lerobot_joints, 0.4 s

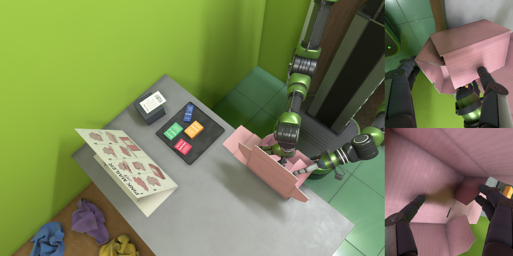R joints -26 22 80 11 -95 81, 600 -20 47, 39 -34 -85, 45 -74 50, 100, tips 0 -56 145, 12 63 145, -12 59 147. L joints 2 -11 114 41 -46 158, 525 126 87, 33 -44 -83, 89 -15 43, 116, tips 0 67 148, 12 -67 149, -12 -66 149. Torso joints 654. Base. Camera 1033 159 1304, -23 -38 -90, -71 70 -12
{"right_j1.pos": -25.8, "right_j2.pos": 21.8, "right_j3.pos": 79.5, "right_j4.pos": 10.8, "right_j5.pos": -95.3, "right_j6.pos": 80.6, "right_grip.pos": 79, "right_thumb_x.pos": 0.0, "right_thumb_y.pos": -55.7, "right_thumb_z.pos": 145.3, "right_index_x.pos": 11.5, "right_index_y.pos": 63.1, "right_index_z.pos": 145.4, "right_middle_x.pos": -11.5, "right_middle_y.pos": 59.1, "right_middle_z.pos": 146.7, "left_j1.pos": 2.5, "left_j2.pos": -10.5, "left_j3.pos": 113.8, "left_j4.pos": 41.0, "left_j5.pos": -45.7, "left_j6.pos": 158.4, "left_grip.pos": 92, "left_thumb_x.pos": 0.0, "left_thumb_y.pos": 66.6, "left_thumb_z.pos": 148.1, "left_index_x.pos": 11.5, "left_index_y.pos": -66.7, "left_index_z.pos": 148.8, "left_middle_x.pos": -11.5, "left_middle_y.pos": -66.2, "left_middle_z.pos": 148.9, "t1.pos": 654.4, "forward.pos": 0.0, "left.pos": 0.0, "turn_left.pos": 0.0}

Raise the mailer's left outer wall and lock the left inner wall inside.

{"right_j1.pos": -25.9, "right_j2.pos": 21.7, "right_j3.pos": 77.2, "right_j4.pos": 9.1, "right_j5.pos": -93.4, "right_j6.pos": 80.4, "right_grip.pos": 79, "right_thumb_x.pos": 0.0, "right_thumb_y.pos": -59.4, "right_thumb_z.pos": 145.6, "right_index_x.pos": 11.5, "right_index_y.pos": 56.2, "right_index_z.pos": 147.0, "right_middle_x.pos": -11.5, "right_middle_y.pos": 57.6, "right_middle_z.pos": 146.9, "left_j1.pos": 2.5, "left_j2.pos": -9.3, "left_j3.pos": 112.1, "left_j4.pos": 43.5, "left_j5.pos": -45.6, "left_j6.pos": 155.0, "left_grip.pos": 44, "left_thumb_x.pos": 0.0, "left_thumb_y.pos": 29.8, "left_thumb_z.pos": 148.8, "left_index_x.pos": 11.5, "left_index_y.pos": -41.1, "left_index_z.pos": 152.4, "left_middle_x.pos": -11.5, "left_middle_y.pos": -40.5, "left_middle_z.pos": 151.9, "t1.pos": 653.2, "forward.pos": -0.1, "left.pos": 0.1, "turn_left.pos": 0.0}
